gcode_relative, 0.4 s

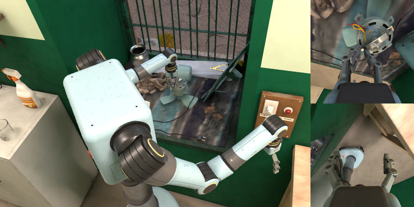R 516 -241 248, 0 0 -100, 0 -100 0, 104. L 443 458 136, 0 0 -100, 91 -41 0, 11. Camera -50 -677 1342, 21 65 -73, 90 -43 -12

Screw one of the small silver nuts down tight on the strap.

T2 G91 G1 X-3.5 Y3.3 Z-0.1 A0.1 B-0.1 C-33.6 S9.0
